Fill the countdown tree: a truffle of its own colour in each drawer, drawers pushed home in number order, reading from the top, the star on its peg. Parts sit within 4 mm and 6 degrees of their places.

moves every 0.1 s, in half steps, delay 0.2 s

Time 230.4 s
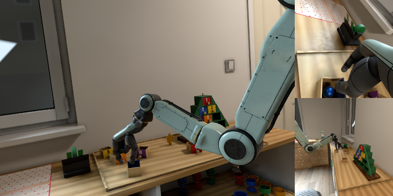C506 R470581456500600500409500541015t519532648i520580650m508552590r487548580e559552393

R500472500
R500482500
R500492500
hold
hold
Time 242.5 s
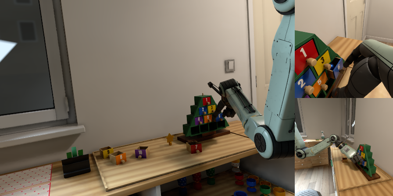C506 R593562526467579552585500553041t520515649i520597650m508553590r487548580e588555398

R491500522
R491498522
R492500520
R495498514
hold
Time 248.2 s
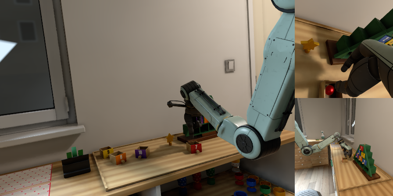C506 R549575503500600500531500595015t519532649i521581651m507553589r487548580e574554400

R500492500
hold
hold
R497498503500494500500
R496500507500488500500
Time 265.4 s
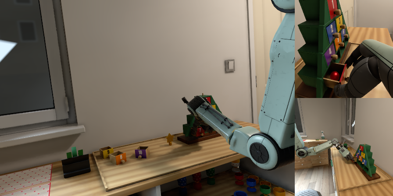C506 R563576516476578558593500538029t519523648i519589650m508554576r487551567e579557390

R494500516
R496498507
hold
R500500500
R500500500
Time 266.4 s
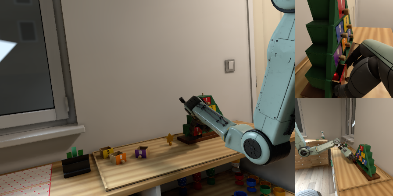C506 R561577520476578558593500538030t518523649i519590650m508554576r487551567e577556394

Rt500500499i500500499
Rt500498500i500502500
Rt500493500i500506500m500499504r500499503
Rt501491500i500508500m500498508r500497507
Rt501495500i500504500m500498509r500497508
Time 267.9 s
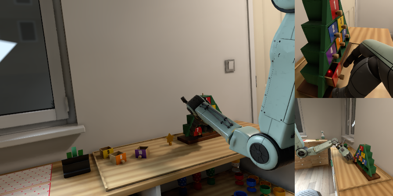C506 R561575514475578558592500540041t520515648i520598650m508553589r487548580e579557389

R481496515
R487500523
R490500523
R491500522
R492500517
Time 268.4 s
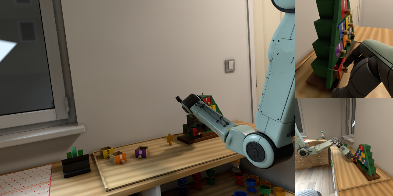C506 R554575515474579555590500543041t520515648i520598650m508553589r487548580e577557391

R495498512
hold
hold
hold
hold
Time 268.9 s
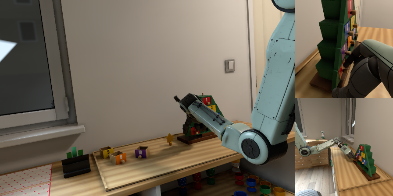C506 R553574518474579555590500543041t520515648i519597650m508553589r487548580e576555395

Ri500500501
hold
hold
Ri501501500
hold
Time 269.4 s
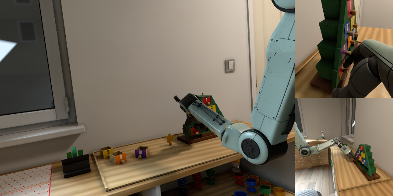C506 R553574518474579555590500543041t519515648i519597650m508553589r487548580e575555395

hold
hold
hold
R502502489t500497500i501504500
R502502477i501505500
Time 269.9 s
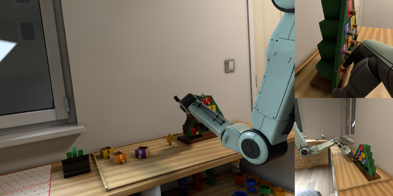C506 R553574518474579555590500543041t519515648i519597650m508553589r487548580e575555395

R481500467501504501500i500503500
R454494464500508503500
R424494458499510504500i499499500
R404494454499510504500
R396494451496508504500
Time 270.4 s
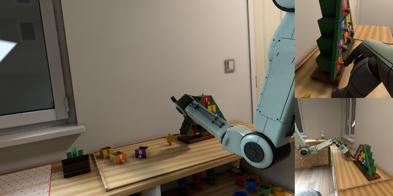C506 R547574510475578557592501539045t519512648i520601650m508553589r487548580e575556391

R391492450496502507500
R390494454497490506500
R388500460497480503500
R386504464499476499500
R385506469501476499500
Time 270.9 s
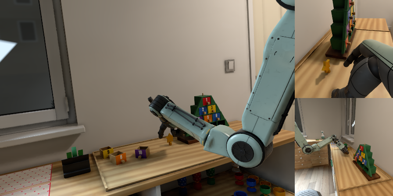C506 R517572497471578555592506539045t519512648i519600650m508553589r487548580e565554391

R385506469501478499500
R384506467503480497500
R385506466503482497500
R388506466501486499500
R401506469501488499500
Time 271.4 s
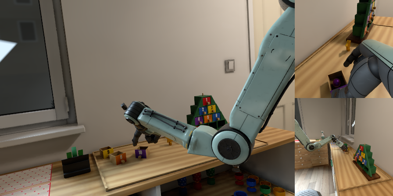C506 R485574488463578550582502557045t519512648i519600650m508553589r487548580e553551391

R418508474500490497500
R444508481500492497500
R464508489500494500500
R484506494
hold
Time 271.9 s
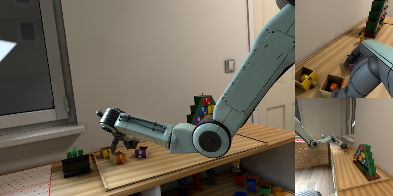C506 R463576481461579548577499564045t519512648i519600650m508553589r487548580e539544392

hold
hold
hold
R500508500
R500518500
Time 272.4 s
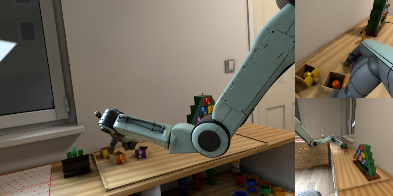C506 R462577480460579547577500564045t519512648i519600650m508553589r487548580e539544391

R500530500
R501538501
R501536501
R500526500
R500518500
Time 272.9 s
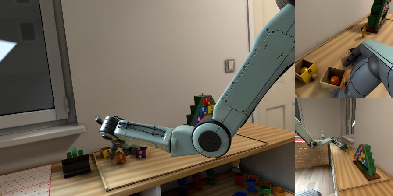C506 R462584480460579547577500564045t519512648i519600650m508553589r487548580e539544391

R500516500
hold
hold
hold
R501500499t500504500i500497500
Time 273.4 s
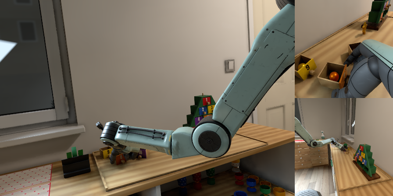C506 R461588481460579547577500564045t519512648i519600650m508553589r487548580e539544391

Rt500506500i500496500
Ri500496500
Rt500505500i500495500
Rt500504500i500495500
Rt500504500i500495500
Rt500503500i500494500
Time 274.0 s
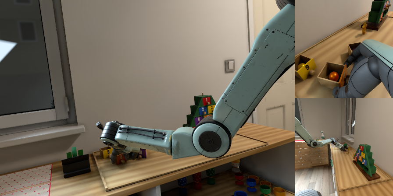C506 R462588480460579547577500564036t519518648i519594650m508553589r487548580e539544391

Rt500503500i500494500
Rt501506500i501492499
Rt502521496i503479495m500500497r500501497
Rt503536491i505466490m500500496r500500496
Rt503539488i506464488
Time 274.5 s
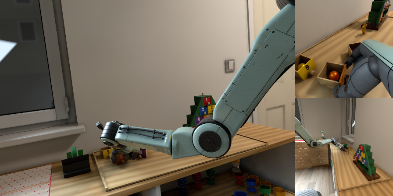C506 R462588480460579547577500564031t520520649i519589650m508553589r487548580e539544391

R500494500t503541488i506462488m500500496r500500497
R500482500m500500496r500500497
R504468501501498501500m500500496r500500497
R513452504m500500496r500501497
R539446508501496501500i507461487m500500496r500501497
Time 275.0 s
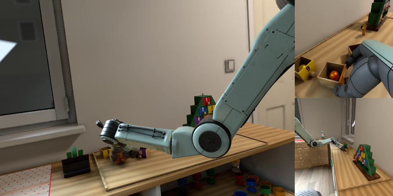C506 R462585480460579547576500565029t519522649i519588650m508553582r487548574e539544391

R569446514501494501500
R594454518m500501497r500501497
R611466517
R618478516501504499500
R620486514501506499500t506540488m500500499r500502498
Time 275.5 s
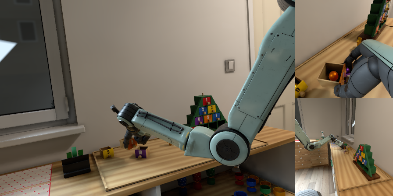C506 R479572484458578546574500567029t518523648i523589650m508553577r487550569e551550389

R621494515500506500500
R621500515500508500500
R623502517501510499500
R620506517501510499500t507540488
R620510520501512499500
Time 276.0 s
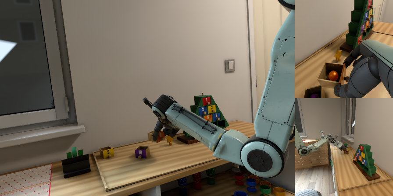C506 R513569488460578548577500564029t518523648i523589650m508554576r487552567e570557383

R619510521501512499500
R619512524500514500500
R617514528500514500500
R616514533501514499500
R614514538501516499500
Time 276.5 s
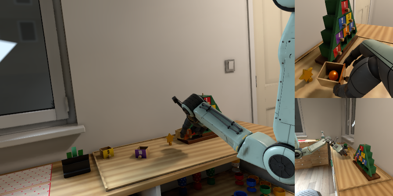C506 R546572494465578552583501555029t520523649i523589650m508554576r487552567e582560375

R608514542501516499500t507540488
R601512546501516499500
R582510547501516499500
R554506544501512499500
R529504537501508499500
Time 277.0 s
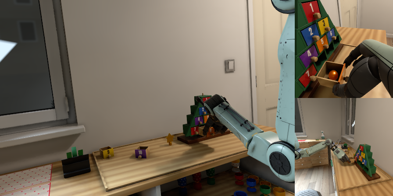C506 R576576506472578557590500543029t522523649i523589650m508554576r487552567e586560376

R506502529
R492500520
hold
hold
hold
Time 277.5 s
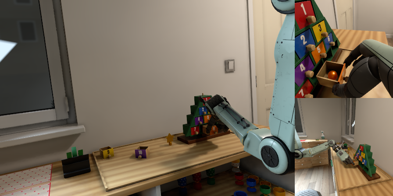C506 R581576514475577558592500539029t523523649i523588650m508554576r487552567e585559384

R496500507497502500500
R491502516494504500500
R488502522
R488500525
R488500525
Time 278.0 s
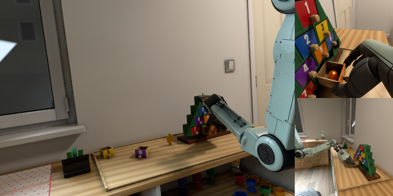C506 R580577516477579557593500538029t523523649i523588650m508554576r487552567e584558387

R488498525
R491500524
R491502524
R491502519
R492498515
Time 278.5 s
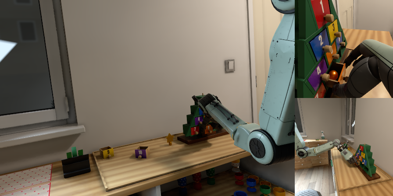C506 R577577523477579557593500538029t523523649i523588650m508554576r487552567e582556394

R496498507
hold
R500500500
hold
Rt503531492i502470492
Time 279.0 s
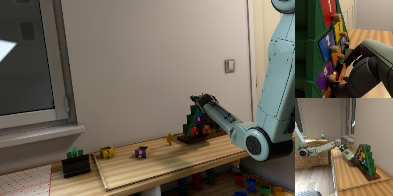C506 R576577526477579557593501538029t523523649i523588650m508554576r487552567e581555397

Rt501511498i500490498
Rt500499500i501500500
Ri501501500
Rt500499500
Ri500501500
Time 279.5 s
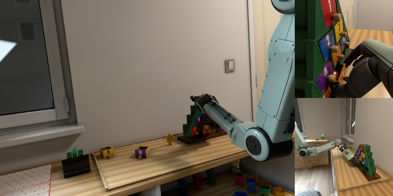C506 R576577526477579557593501538032t523521649i523590650m508554576r487552567e581555397

Rt500498500i500502500
Rt499493500i499507500m500499504r500498504
Rt498493500i498508500m500498508r500497507
Rt498496500i497505500m500498509r500497508
R501500499t498500500i498500500m500500507r500499507
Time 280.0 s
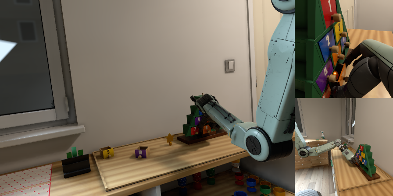C506 R576577526477579557593501538039t522516649i523595650m508553578r487551569e581555397

R504500490m499501506r500499505
R506498481i499499500r500500504
R503494473500498500500
R496488469500496500500m500500501
R477488471500492500500
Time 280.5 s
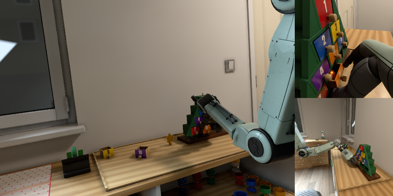C506 R577577523476579557593500538041t520515649i520598650m508552589r487548579e582556395

R462490479500490500500
R469494496
R481498512
R488500522
R491500524
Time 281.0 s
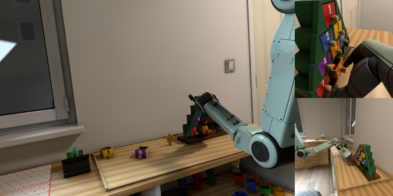C506 R570574518474579556590500543041t520515649i519598650m508552589r487549579e581557391

R490498523
R491500519
R495500512
hold
hold
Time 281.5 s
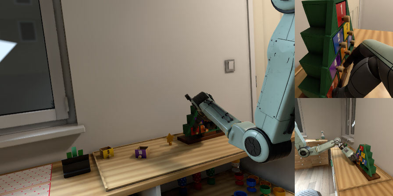C506 R567575524473579555590500543041t520515649i519597650m508552589r487549579e580555396

hold
Ri501500499
hold
hold
Ri501500500
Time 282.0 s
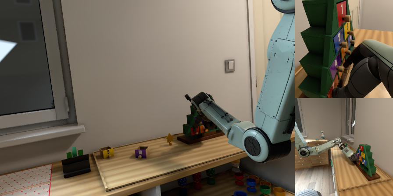C506 R567575524473579555590500543041t520515649i519597650m508552589r487549579e579555397

R500498500
hold
hold
R504500487i501501501
R507500471501496499500t500497500i501504501
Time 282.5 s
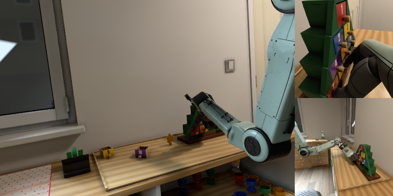C506 R567574524473579555590501543041t520515649i520597649m508552589r487549579e579555397

R498496455501482496500i500503500
R483490444501466490500i499502500
R467486432503456484500t500499500i499500500
R453484427506450481500
R446484432506448478500
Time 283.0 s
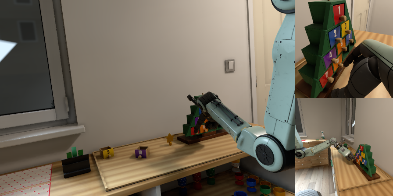C506 R565573513468580551581495558045t520512649i520601650m508552589r487549579e582558387

R443484443509448476500
R441486455510448474500
R440488465511450473500
R438490473511452470500
R438492479513452468500
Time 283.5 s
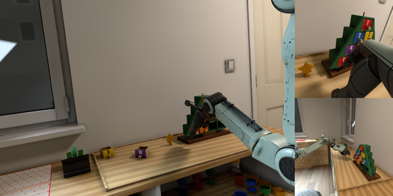C506 R550569496466585541541474587045t520512649i519600650m508552589r487549579e587560370

R436494485515454468500
R434496492515456468500
R432496498515456468500
R431496499515454468500
R427500503517454467500
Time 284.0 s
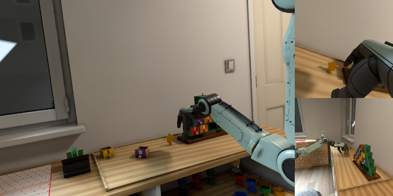C506 R533567492476589540490457590045t520512649i519600650m508552589r487549579e587560368

R425502508517456467500
R421502509518456468500
R420502511518456468500
R416504513518456468500
R411504514518456471500
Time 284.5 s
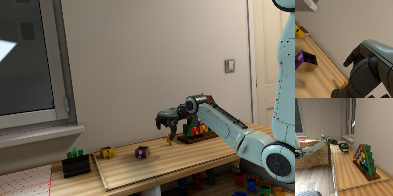C506 R513567493487587547441455567045t520512649i519600650m508552589r487549579e582560377

R407506516518454471500
R403508517518454471500
R399510516519452474500
R395510515519452474500
R392510515517450475500
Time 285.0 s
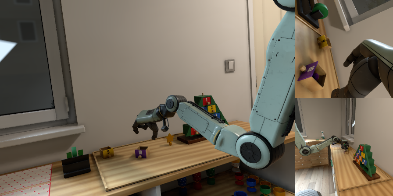C506 R488568498490581558409469527045t520512649i519600650m508552589r487549579e571556391

R390512514517450478500
R391512509515450481500
R397512506513452482500
R408512503511454485500
R425512502508458488500
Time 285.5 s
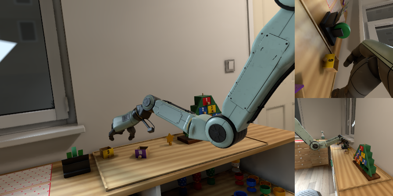C506 R458571501478574564403490479045t520512649i519600650m508552589r487549579e555545408

R450508501505468494500
R474506498503478497500
R491504498501488499500
hold
R500502500
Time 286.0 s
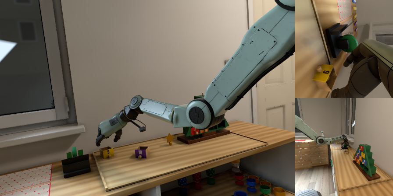C506 R443574501465572561413500450045t520512649i519600650m508552589r487549579e543533419

hold
hold
R500506500
R500516500
R500530500
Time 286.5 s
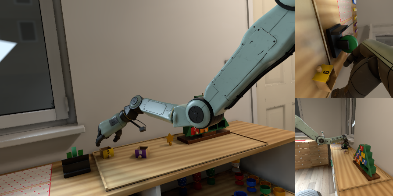C506 R443574501465572560413500450045t520512649i519600650m508552589r487549579e543532420

R500538500
R500536500
R500528500
R501520499
R501516499
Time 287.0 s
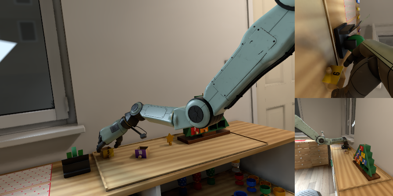C506 R443583501465572560413500450045t520512649i519600650m508552589r487549579e543532420

R500510500
hold
R500500500
hold
Rt500501500
Rt500505500i500496500
hold
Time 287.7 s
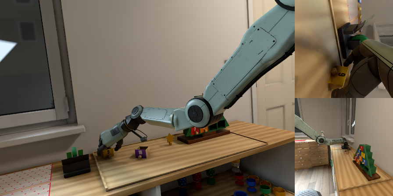C506 R443586501465572560413500450045t520512649i519600650m508552589r487549579e543532420

Rt500505500i500496500
Rt500504500i500495500
Rt500504500i500495500
Rt500504500i500495500
Rt500504500i500494500
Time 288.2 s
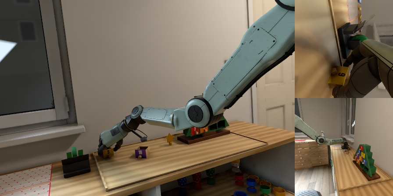C506 R443586501465572560413500450036t520518649i520594650m508552589r487549579e543532420

Rt500504500i500494500
Ri500495499
Rt501519496i502481496m500500497r500500498
Rt503533491i505468491m500500496r500500496
Rt504539488i506463488
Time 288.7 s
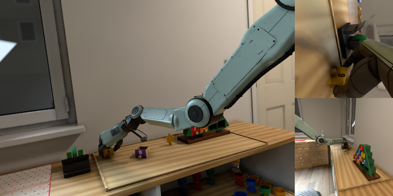C506 R443586501465572560413500450031t519520649i519590650m508552589r487549579e543532420

R499490499t503540488i506461487m500500496r500500496
R501478499501502499500m500500496r500500497
R511468499r500500497
R528462499500500500500m500500496r500501497
R558462501
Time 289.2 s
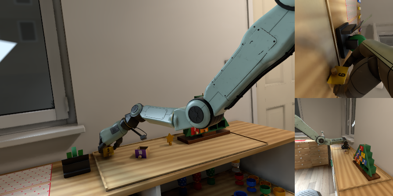C506 R444583501466572561413501450028t520523649i519589650m508552582r487549574e543532420

R585466502m500500496r500501497
R606472499
R617474496m500501497r500501497
R623476493
R624480491500502500500
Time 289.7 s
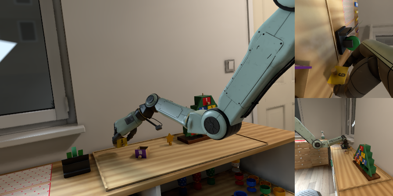C506 R465573501465571561413500450028t520523649i519589650m508552578r487550569e554541415

R623486493
R624488494
R626490493500502500500
R626494493
R624496494499504499500
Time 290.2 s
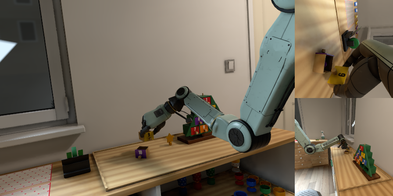C506 R499568499465571561413500451029t520523649i519589650m508553576r487551568e571550406

R624498497
R626502498499504499500
R626504501
R625506505500504497500
R625508511500504497500
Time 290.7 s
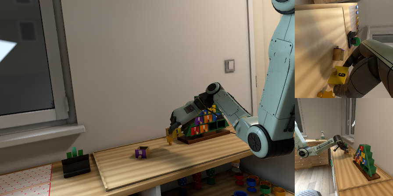C506 R533568497467571562411499454029t520523649i519589650m508553576r487551568e584554400

R625510517500504500500
R623512522500506500500
R622512530499506499500
R621514537499506499500
R613516546500506497500
